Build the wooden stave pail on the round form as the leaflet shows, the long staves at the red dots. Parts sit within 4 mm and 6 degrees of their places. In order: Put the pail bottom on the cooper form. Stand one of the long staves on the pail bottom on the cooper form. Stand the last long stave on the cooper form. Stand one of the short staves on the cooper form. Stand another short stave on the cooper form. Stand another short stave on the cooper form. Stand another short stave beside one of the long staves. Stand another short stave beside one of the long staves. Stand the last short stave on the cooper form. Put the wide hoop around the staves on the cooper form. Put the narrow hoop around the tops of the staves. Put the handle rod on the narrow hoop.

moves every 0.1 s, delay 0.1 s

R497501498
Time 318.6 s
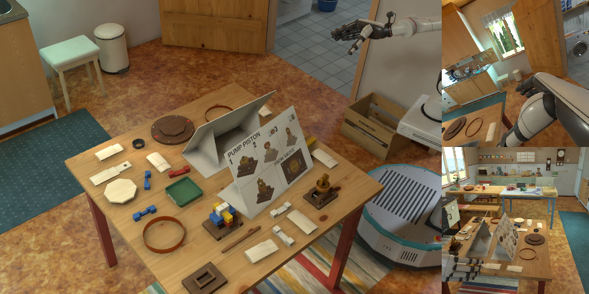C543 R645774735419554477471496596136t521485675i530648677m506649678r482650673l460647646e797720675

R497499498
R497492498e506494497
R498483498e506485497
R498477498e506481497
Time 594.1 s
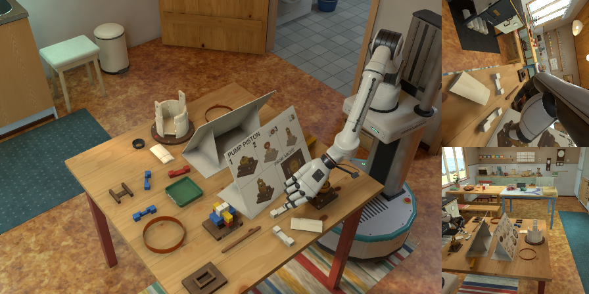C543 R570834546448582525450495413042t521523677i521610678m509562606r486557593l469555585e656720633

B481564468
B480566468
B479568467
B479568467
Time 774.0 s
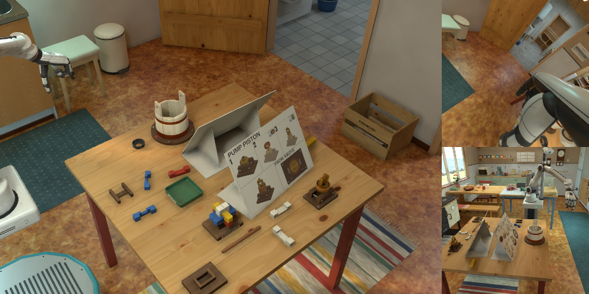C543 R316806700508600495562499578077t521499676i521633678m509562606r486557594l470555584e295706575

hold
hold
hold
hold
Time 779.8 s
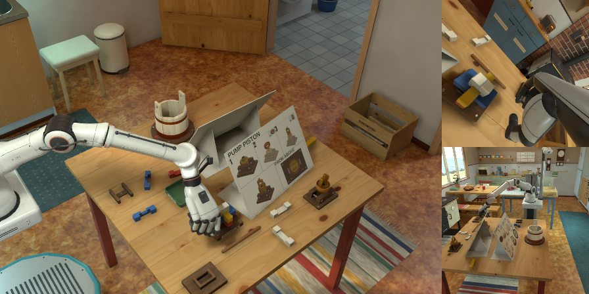C543 R486842514480598496565510424017t524540654i524594656m509562606r486557594l469556585e376746533

R539530482502502486500
R529526488502501489500
R517519495501501492500
R508513499
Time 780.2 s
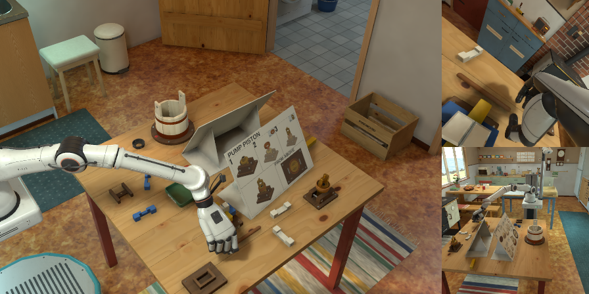C543 R503854505496600500562502422017t524540654i524594656m509562606r486557594l469556585e382763528

hold
hold
hold
hold
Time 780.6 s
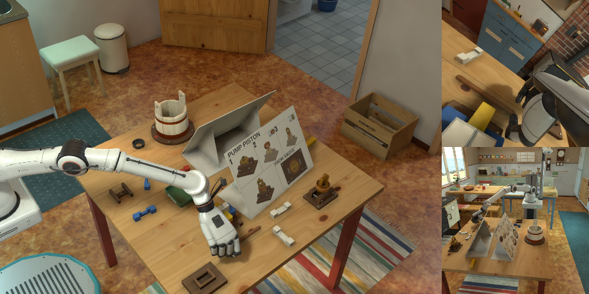C543 R505857505500600500562500422017t524540654i524594656m509562606r486557594l469556585e382765528

R502502499
R502504500
R502506500
R502506501
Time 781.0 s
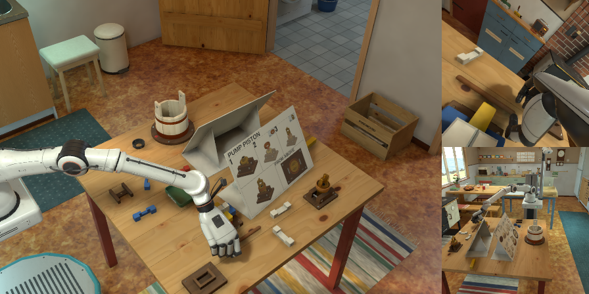C543 R505858505500600500562500422017t524540654i524594656m509562606r486557594l469556585e382766528

R502507500
R502507500
R502506500
R501506499
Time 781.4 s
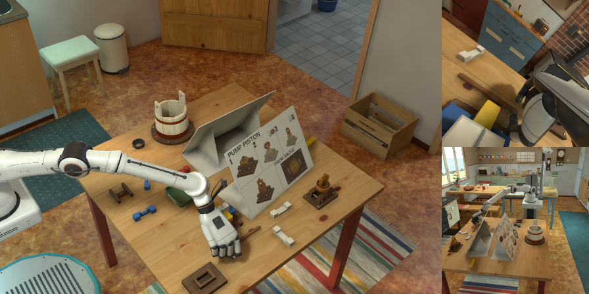C543 R505860506500600500562500422017t524540654i524594656m509562606r486557594l469556585e383768528

R501501499
Rt502499500
hold
hold
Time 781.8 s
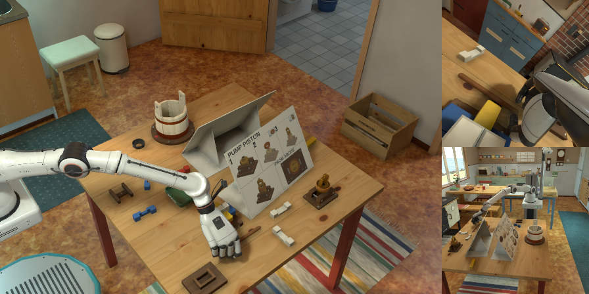C543 R506860506500600500562500422017t524540654i524594656m509562606r486557594l469556585e383768528

R501501499t501499501
hold
Rt500504501i500495501
Ri500495500
Rt500504500i500495500
Rt500503500i500494500
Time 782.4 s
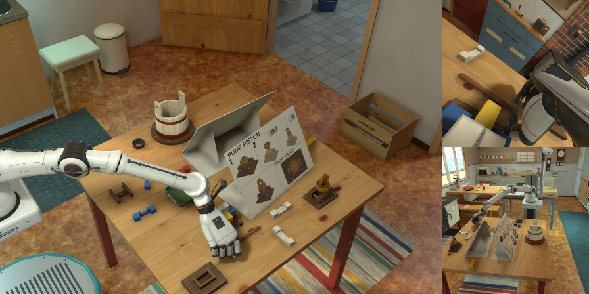C543 R505860506500600500562500422015t524541655i524592657m509562606r486557594l469556585e383768528

Ri501495500
Ri501495500
Rt501503500i501494500
Rt500504500
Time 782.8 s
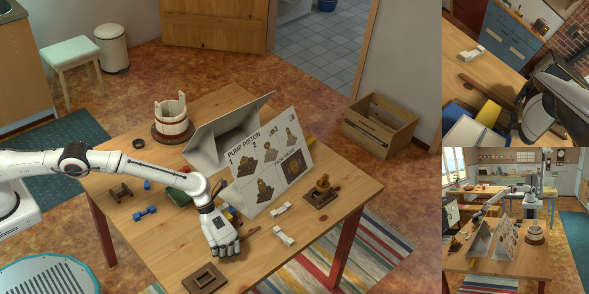C543 R505860506500600500562500422007t524545655i525586657m509562606r486557594l469556585e383768528

Rt500504500i500494500
Rt500504500i500494500
Rt500504500i500494500
Rt500504499i501495499
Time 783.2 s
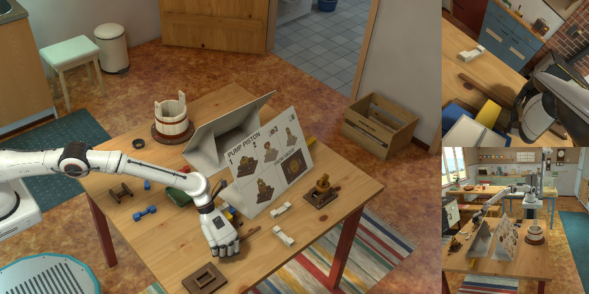C543 R505860506500600500562500422000t524549655i526579657m509562606r486557594l469556585e383768528

Rt500505499
R501502499t501504498i501495497m500500499r500500499l501500499
Rt501503498m500500497r500500497l501500497
Rm500500496r500500496
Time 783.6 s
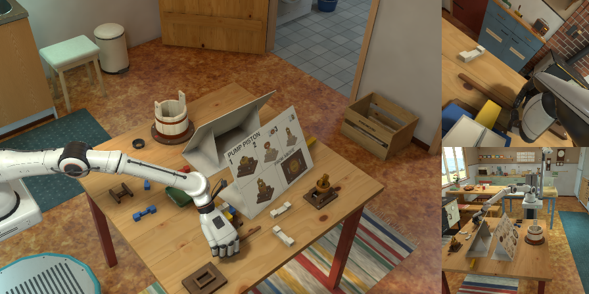C543 R506860506500600500562500422000t524552655i526577658m509562605r486557594l470556585e383768528

Rt501503498i501496498m500500496l500500497
Rr500501498
Rt500502500i500498500
Rt500503500i500498500m500500499r499501498l500501499
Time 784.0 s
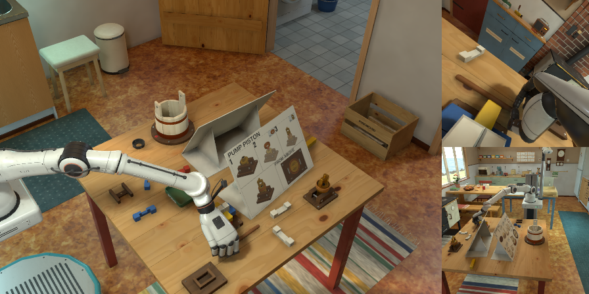C543 R506860506500600500562500422000t525554653i527572655m509562601r486557590l470556581e383768528

Rt500503499i500497499m500500498
R501501499t500504499i500496499r500500498l501501498
R501500499t501505498i501496498m500500498r500500498
R501496499t501506498i501495498m500500498r500501498
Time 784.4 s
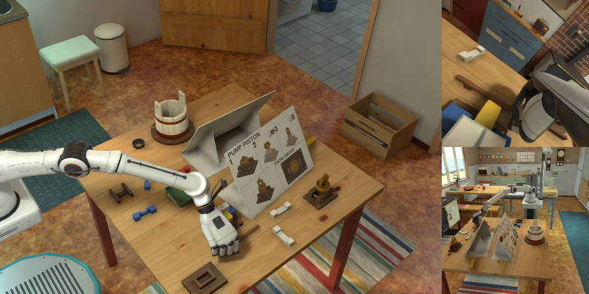C543 R506860506500600500562500422000t525555653i527572655m509562599r486558588l469557580e383768528

R501491499t501507497m500501498r500501498l500500499
R501485499501500499500i501494497m500501498r500501498l500500499
R501482498502500498500t501508497m500500498l500500498
R500482498502500498500i501493496m500500498r500501498
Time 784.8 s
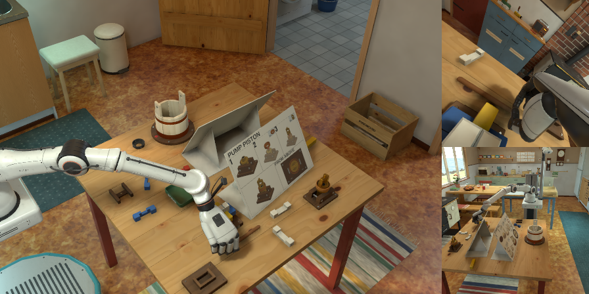C543 R506856506501600501562500422000t525555654i527572656m509563596r486559586l469557578e382764528

R500487498t501509496l501501499
R501493498501500499500t501509496i501492496m500500498r500500498l501501499
R501498498t501505498i501496498m500500496r499501496l500501497
Rt500500499i500501500
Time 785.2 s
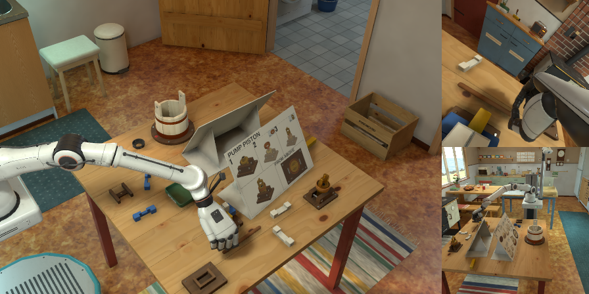C543 R505850506504600502562500422000t525556654i527572656m509563594r486560584l470558576e381759528

Rt500499500i500502500m500501498
Rm500500502r500500502l501500501
Rm500500504r500499503l501499503
R501501499t501505498i501495498m500499504r500499504l501499504
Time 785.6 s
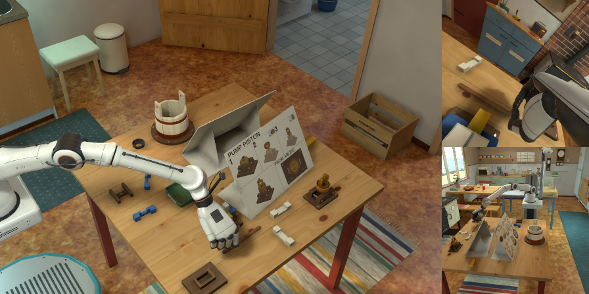C543 R505850506504600503562500422000t524555654i527574656m510563591r485560581l469558574e380758528

R502502499t502511495i502490495m500500502r500500501l500500501
Rt502512494i502489494m500501497r500501497l500501498
Rt501506497i501495497m500500496l500501497
Rt500501499i500499499m500500496r500501496l500501497
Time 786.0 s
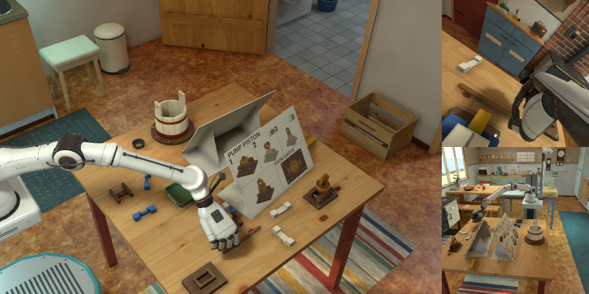C543 R506850506504600503562500422000t525556653i528572656m510563594r486560583l469558576e381759528

Rt499498500i499502500m500501496r500501497l500501497
R501500499t500498500i500502500m500501499r500501499l500500499
R502494495502501500500t500495500i499506501m500500503r500499502l501499502
R502486491503503499500t500489501i498514501m499499508r500499505l501499505
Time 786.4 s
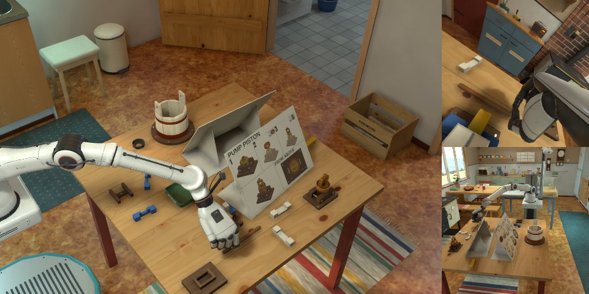C543 R506850506504600503562500422000t524554653i527574656m510564589r486561579l468559572e381759528

R501477485504504497500t500484502i497520501m499498514r500499508l502496508
R500472483505504497500r500498506l501498509
R501473485505503498500t500494500m500500508r500499504
R501480488504502498500r500500503l500500503
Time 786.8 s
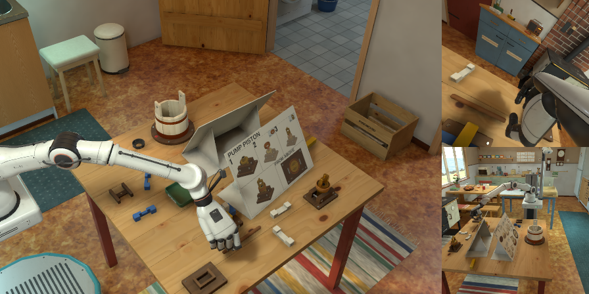C543 R506840501508599508558502419017t524540655i525593657m509561603r486559588l470555581e379754525

R501490492r500500503l501500502
Ri500499500r500500503
hold
Rt500501500r500499502
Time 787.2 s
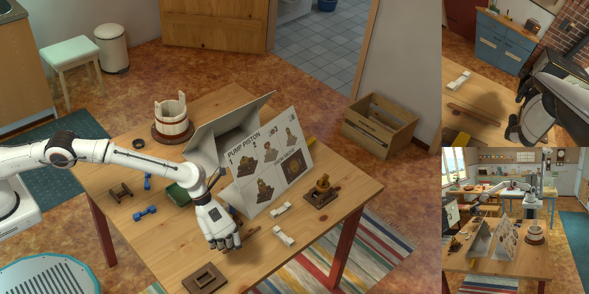C543 R506834498510599511557504418019t524538654i524595657m509562606r486558591l470556585e378751523

R501501499500501500500
B501492501
Rr500500501 B502477503
B503462505
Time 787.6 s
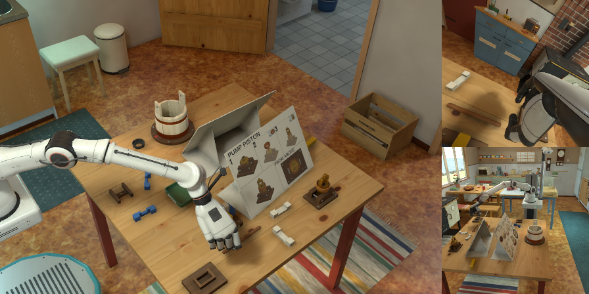C543 R507834498510599511556504417018t524539654i525595657m509562606r486557593l470556585e379751522

B504452506
B504451506
B504458505
B503472504
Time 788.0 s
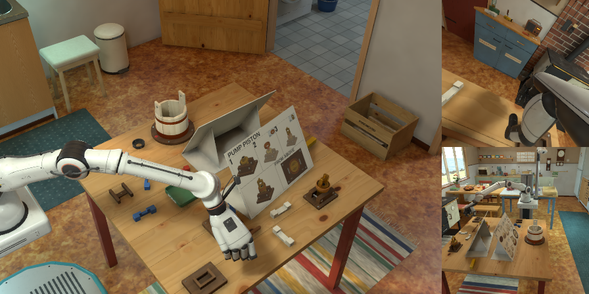C543 R521835487510599511557504418018t524539654i525595657m509562606r486557594l470556585e391751509

B501488502
hold
hold
hold
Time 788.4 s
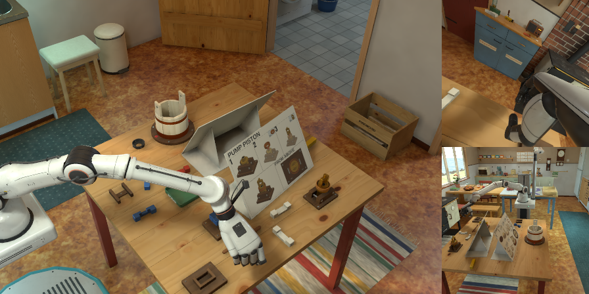C543 R525834484509599511558504419018t524539654i525595657m509562606r486557594l470556585e396751505

hold
hold
hold
hold
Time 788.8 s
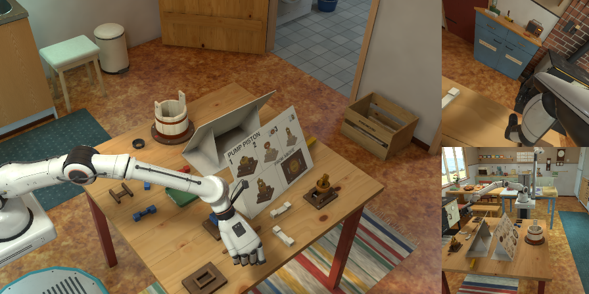C543 R525835483509599511558504419018t524539654i525595657m509562606r486557594l470556585e396751505

hold
R497505503501500501500
R491511510501499503500
R484518520501498506500
R478524527501497508500
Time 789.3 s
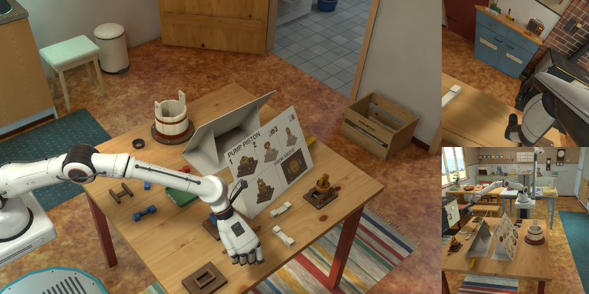C543 R523837486507599512559506419018t524539654i525595657m509562606r486557594l470556585e396750506

R473531531501496510500
R472534532501495510500
R477532526501496508500
R485526518500497505500
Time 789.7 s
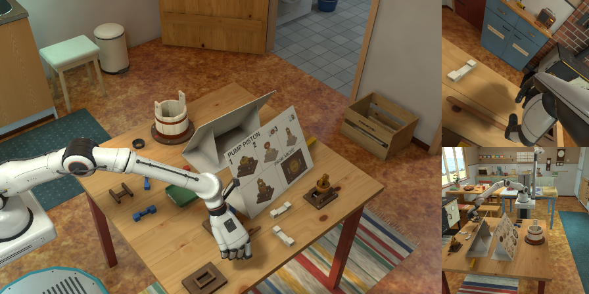C543 R512849499494599513562514423018t524539654i525595657m509562606r486557594l470556585e395748511

R493518508
R498511502
R500505499501500501500
hold
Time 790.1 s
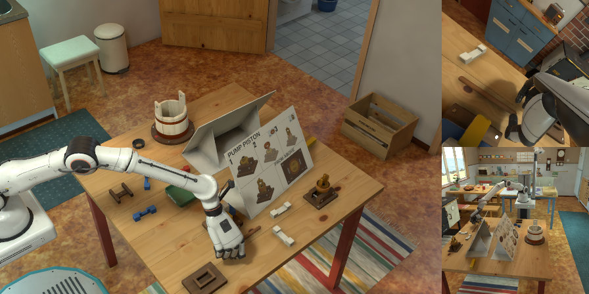C543 R507857505489599513563517424018t524539654i525595657m509562606r486557594l470556585e395749513

hold
R500501499
R499503499
R499505499
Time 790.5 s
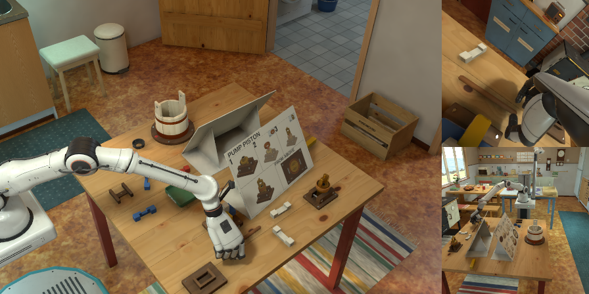C543 R507858505489598513563517424018t524539654i525595657m509562606r486557594l470556585e396749513

R499506499
R499507499
R499507499
R499506499
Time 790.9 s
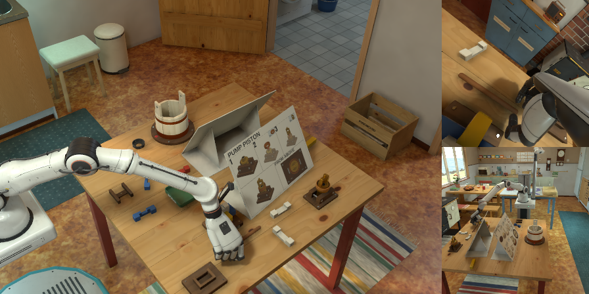C543 R506860505488598513563518424018t524539654i525595657m509562606r486557594l470556585e396750513

R500506499
R501507499
R501507499
R500501499
